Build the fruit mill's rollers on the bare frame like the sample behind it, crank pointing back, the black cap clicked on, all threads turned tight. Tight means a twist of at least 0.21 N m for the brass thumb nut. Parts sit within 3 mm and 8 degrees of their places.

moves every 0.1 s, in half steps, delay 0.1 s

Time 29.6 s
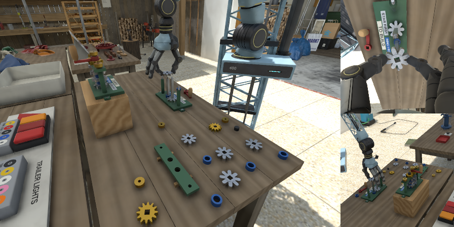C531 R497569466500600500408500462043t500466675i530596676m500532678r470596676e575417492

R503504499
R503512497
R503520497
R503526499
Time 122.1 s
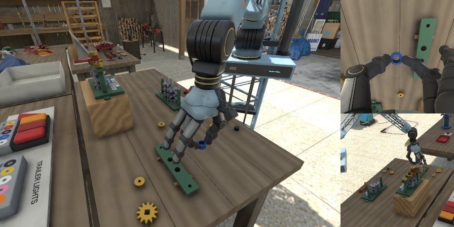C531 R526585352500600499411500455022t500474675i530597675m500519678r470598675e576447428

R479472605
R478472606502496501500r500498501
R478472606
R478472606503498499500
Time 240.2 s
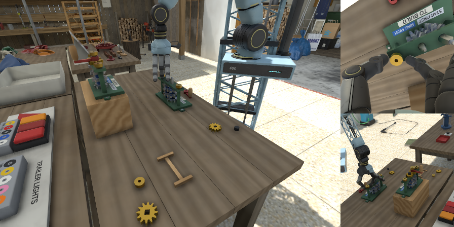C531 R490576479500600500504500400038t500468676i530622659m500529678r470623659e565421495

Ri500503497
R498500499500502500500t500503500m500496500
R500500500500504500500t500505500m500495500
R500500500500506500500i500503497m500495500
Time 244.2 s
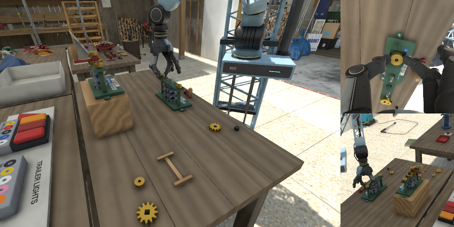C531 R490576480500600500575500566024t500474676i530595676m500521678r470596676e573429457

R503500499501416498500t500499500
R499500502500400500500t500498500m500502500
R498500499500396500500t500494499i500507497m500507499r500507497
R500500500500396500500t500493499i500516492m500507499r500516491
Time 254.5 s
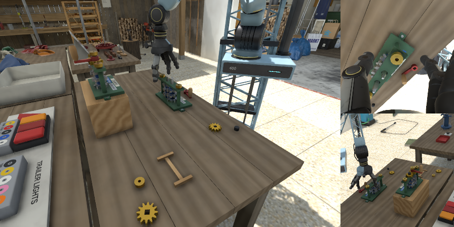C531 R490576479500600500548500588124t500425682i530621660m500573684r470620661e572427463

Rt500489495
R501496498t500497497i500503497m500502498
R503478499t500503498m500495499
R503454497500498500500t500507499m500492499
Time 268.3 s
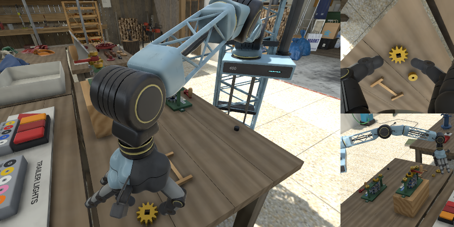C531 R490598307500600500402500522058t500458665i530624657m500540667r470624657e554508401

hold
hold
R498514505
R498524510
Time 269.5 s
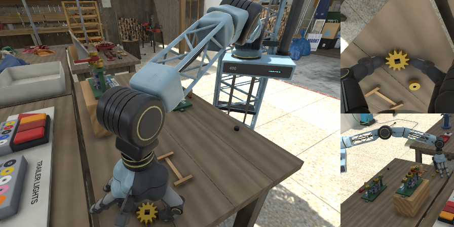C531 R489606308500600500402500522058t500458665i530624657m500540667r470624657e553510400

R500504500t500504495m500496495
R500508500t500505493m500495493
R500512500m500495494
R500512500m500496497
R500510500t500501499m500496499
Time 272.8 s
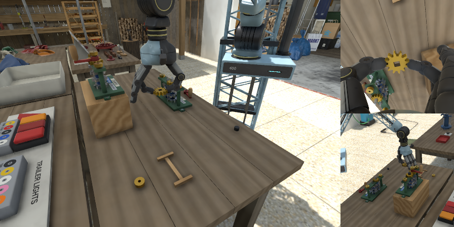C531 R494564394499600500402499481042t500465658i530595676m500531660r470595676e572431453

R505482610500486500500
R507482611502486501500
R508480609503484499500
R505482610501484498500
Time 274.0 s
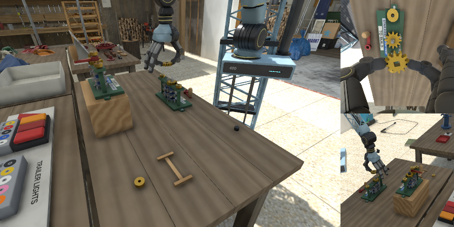C531 R497561461500600499412499452042t500465658i530595676m500531660r470595676e581416489

R502558514502498501500
R500532504
R500512500
hold
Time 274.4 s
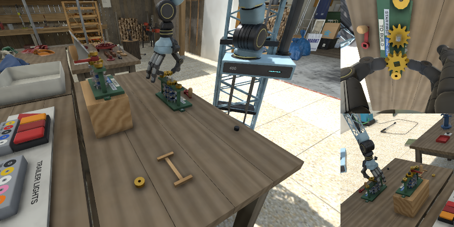C531 R498573466500600500413500450042t500465658i530594676m500531660r470595676e574419484

hold
hold
hold
R500510500
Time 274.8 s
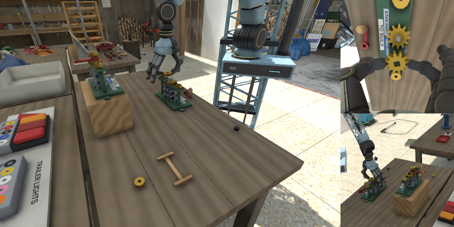C531 R498573466500600500413500450042t500465658i530594676m500531660r470595676e574419484

R502520501m500486495
R500526500
R500524500
R500524500
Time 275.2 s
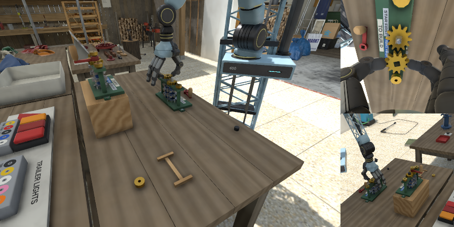C531 R498577466500600500413500450042t500465658i530594676m500531660r470595676e572420483

R500522500
R500512500
hold
hold
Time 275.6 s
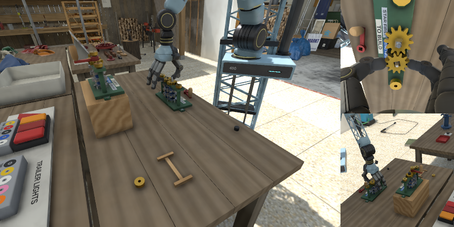C531 R498581465500600500413500450042t500465658i530594676m500531660r470595676e569422481

R500496500t500506498m500489497
R500492500t500502499m500496499
R500488500t500499500m500500499
R500484500m500500499
R500472500t500499500m500500499
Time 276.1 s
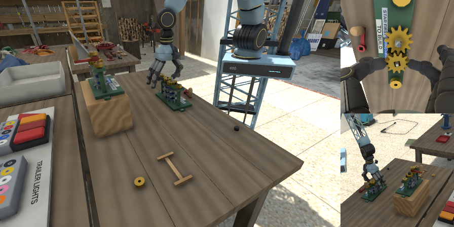C531 R498580465500600500413500450044t500465658i530594676m500532661r470595676e570421481

R500462500t500499500m500501500
R502462501t500497502i500513494m500504502r500512494
R502470501t500494507i500519489m500507507r500520489
R500484500i500521487m500506507r500520488
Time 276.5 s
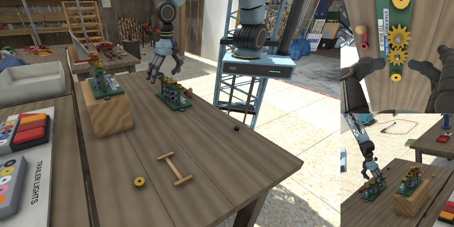C531 R498573466500600500413500450047t500463659i530598675m500533661r470597675e574419484

R500494500t500497505i500517488r500516489
Ri500511491r500511491
Ri500506495r500508494
Rt500502498i500505496
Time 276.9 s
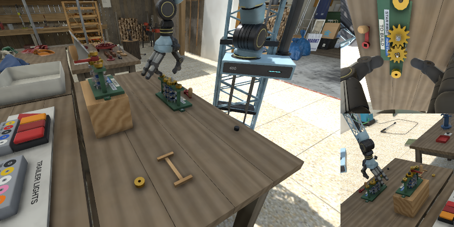C531 R498571465500600500413500450058t500458666i530620661m500540667r470620661e576418485

Rt500494504m500507505
Rt500477511i500502498m500523511
Rt500464512i500501499m500539511r500500499
Rt500457505m500536506
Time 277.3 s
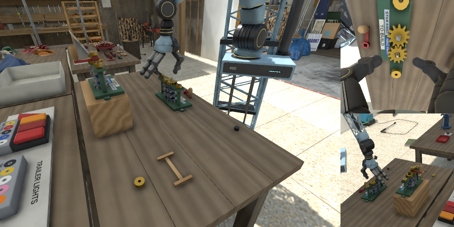C531 R498571466500600500413500450075t500451671i530624657m500549674r470624657e576418485

Rt500470500m500524500r500501499
Rm500513498
Rt500494498
hold
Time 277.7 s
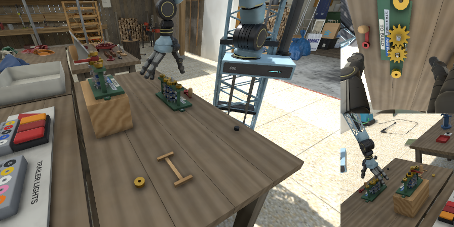C531 R498571466500600500413500450152t500410677i530624657m500587679r470625656e576418485

R500496500t500500499m500499500
R502480501500496500500t500504500m500495500
R506464501500492500500t500507500m500491500
R514464502500480500500t500509500m500490500
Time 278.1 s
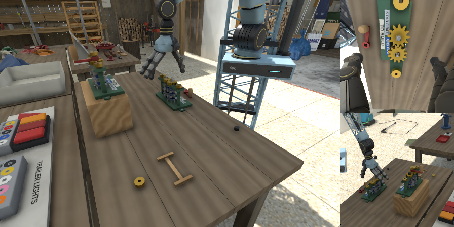C531 R498570466500600500414500449152t500410676i530624657m500588679r470625657e577418486

R519476502500470500500t500510499m500490499
R523490504500464500500t500509499m500490499
R525498503500462500500t500508500m500490500
R525500503501462498500t500507500m500490500
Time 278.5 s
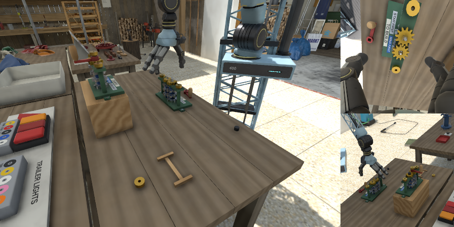C531 R501564466499600500425500434129t500422676i530624657m500574678r470625657e583416491

R523502502501462498500t500507500m500489500
R523504504500462500500t500507500m500489500
R524502504500462500500t500508500m500489500
R525502503500462500500t500508500m500489500
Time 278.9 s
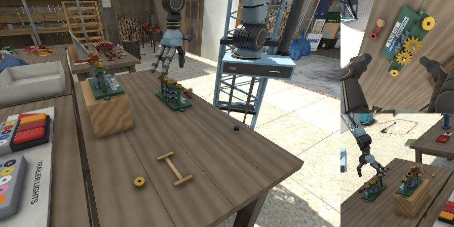C531 R506565467500600500446500416108t500430676i530624657m500561678r470625657e585415493

R523504502500462500500t500509500m500489500
R523504502500462500500t500509500m500488500
R524504504499464497500t500509500m500488500
R524506504501464498500t500509500m500488500
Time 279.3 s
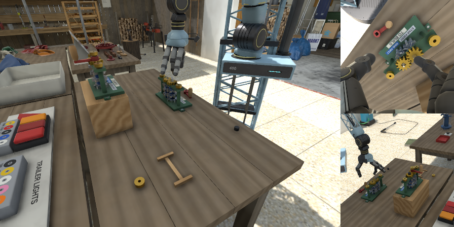C531 R511565467499600500472500404085t500439676i530624657m500547678r470625657e588414496

R523508502500462500500t500509500m500489500
R525508503500462500500t500509500m500495500
R524508504500462500500t500510500m500495500
R523512504500462500500t500511500m500495500
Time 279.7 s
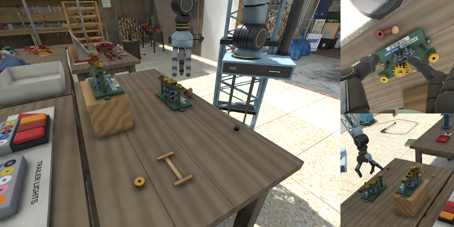C531 R517567468500600500499500400063t500449676i530624657m500535678r470625657e591413498

R523514502500462500500t500512500
R523516502500464500500t500512500
R525520503500464500500t500502499m500496499
R525526503501462498500t500505498i500496503m500490497r500496504
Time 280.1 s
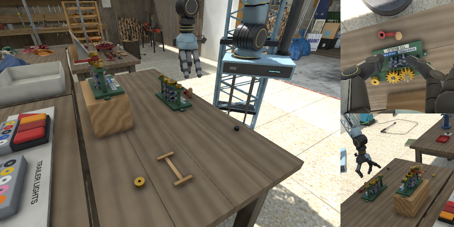C531 R521569468499600500526500403045t500462676i530624657m500530678r470625657e592413499

R523534504500462500500t500503499i500500499m500501500r500500501
R523548504500464500500i500501500m500499500
R521558503500466500500t500508499i500497503m500493498r500498502
R515560500500476500500t500501501i500502499m500503501r500501499
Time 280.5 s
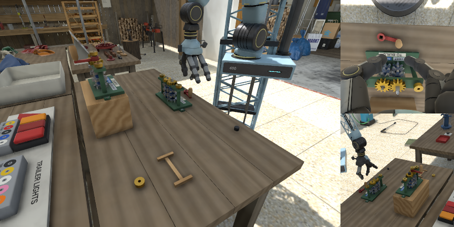C531 R526577469500600500551500414038t500465675i530623658m500527677r470624658e589414496

R508552501500488500500t500501501
R504530502i500502498
Rr500502498
hold
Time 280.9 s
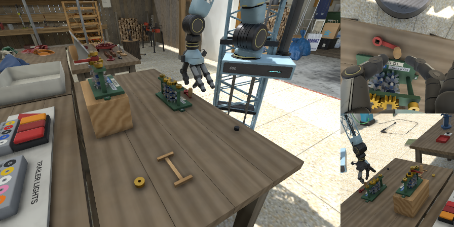C531 R528587469500600500561500420038t500468676i530625657m500529678r470623659e580416491

hold
R500514500
R501528498r500503497
R501536498500498500500
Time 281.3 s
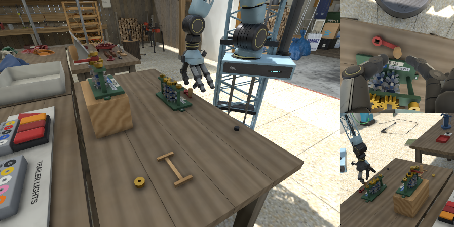C531 R528588469500600500560500420038t500468676i530624657m500529678r470623659e579417490

R501536498
R503532499
R500528500
R500524500
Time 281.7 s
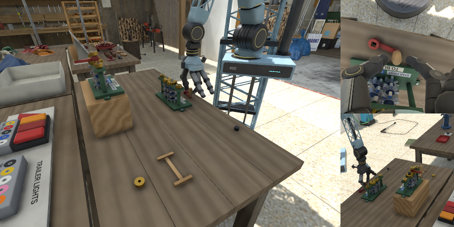C531 R529595469500600500561500421038t500468676i530624657m500529678r470622659e572420486

R502522501
hold
R500504500
hold
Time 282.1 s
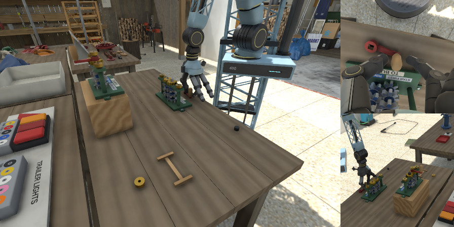C531 R529599469500600500561500421038t500468676i530624657m500529678r470622659e567422484

hold
Rt500502500m500498500r500502498
Rt500505500m500495500
Rt500505500
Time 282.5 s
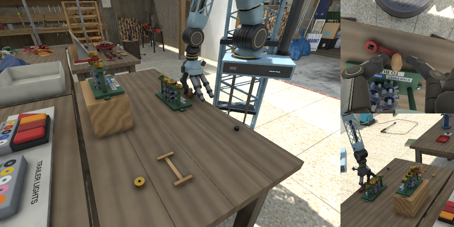C531 R529599469500600500561500421037t500469676i530624657m500529678r470622660e567422484

Rt500505500m500495500r500503497
Rt500505500m500495500
Rt500505500m500495500
Rt500505500m500495500
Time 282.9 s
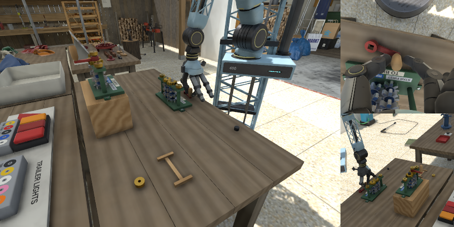C531 R529599469500600500561500421024t500475676i530624657m500522678r470621660e567422484

Rt500505500m500495500
Rt500501500m500499500
Rt500509496i500497503m500486494r500502498
Rt500517492i500493506m500473487r500498501
Rt500523490i500493506m500465482r500495504
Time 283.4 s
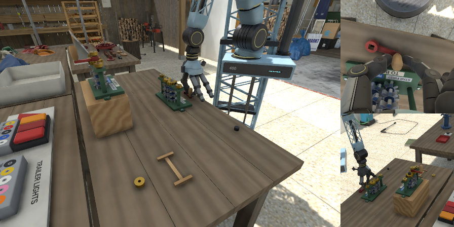C531 R529599469500600500561500421019t500478676i530624657m500519678r470620661e567422484

R500496500i500492506m500466483r500494505
R500478500i500492506r500495503
R500454500i500492506r500496502
R496426498500504500500i500492505r500496502
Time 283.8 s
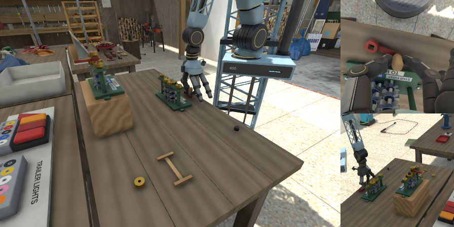C531 R528598469500600500561500421016t500479675i530614665m500518677r470612668e568421485

R491408496500510500500i500492505r500492505
R481402489500520500500i500492505r500492505
R472406483500528500500i500492504r500492504
R465422480501534498500
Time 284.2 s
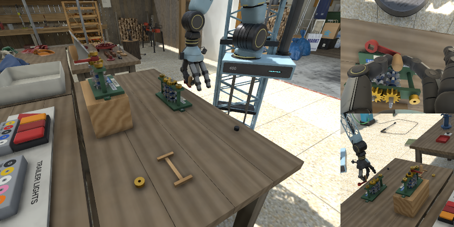C531 R527581468499600500555500417016t500479675i530605672m500518677r470604672e585415494

R461440480501536498500i500496502r500497501
R461454480501536498500i500495502r500496502
R462462478500536500500
R463468479500538500500
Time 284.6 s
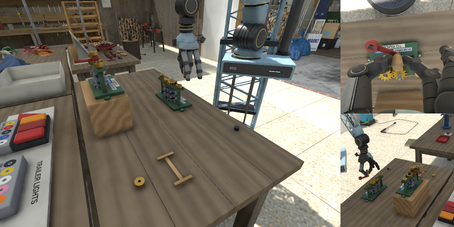C531 R519567464500600500533500406016t500479675i530598675m500518677r470598675e591413497

R463472479500538500500
R462474478500536500500
R463478479500536500500
R463480479500536500500
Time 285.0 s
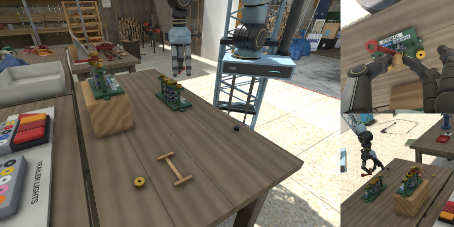C531 R512561460500600500507500400016t500479675i530595676m500518677r470595676e589414496

R463480479500536500500
R463478479499536502500
R463478481500536500500
R463478481500536500500
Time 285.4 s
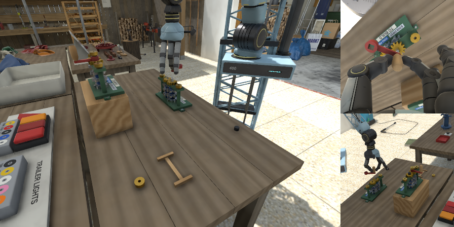C531 R504557455500600500480500402016t500479675i530595676m500518677r470595676e586415493

R463480479500536500500
R464486477499536502500
R463494479500536500500
R463510481500534500500
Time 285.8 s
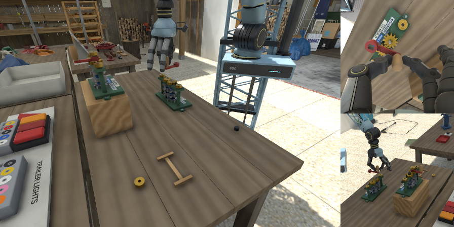C531 R496553451500600500455500411016t500479675i530595676m500518677r470595676e583416489

R466526483500532500500
R479538488499522502500
R490542493499512502500
R498528499
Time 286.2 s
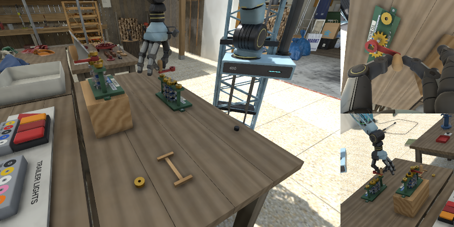C531 R490557447500600500437500423016t500479675i530595676m500518677r470595676e576419483

hold
hold
hold
R500510500500498500500
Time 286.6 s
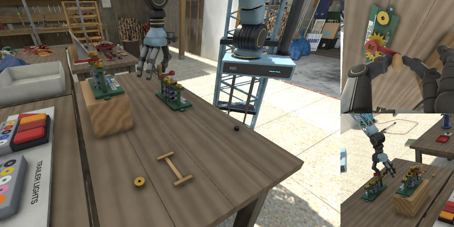C531 R490561447500600500435500424016t500479675i530595676m500518677r470595676e574420481

R499518502500496500500
R499522502
R500522500
R500520500
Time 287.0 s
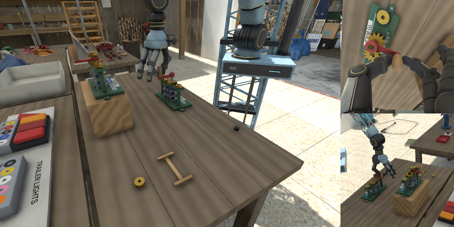C531 R489564447500600500437500423016t500479675i530595676m500518677r470595676e573421480

R500520500
R502520501
R504520502
R502514501
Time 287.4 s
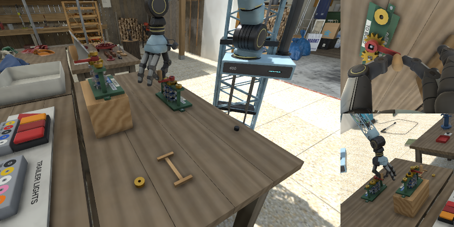C531 R489568447500600500437499423016t500479675i530595676m500518677r470595676e570422478

hold
hold
hold
Rt500516494m500473488r500499500
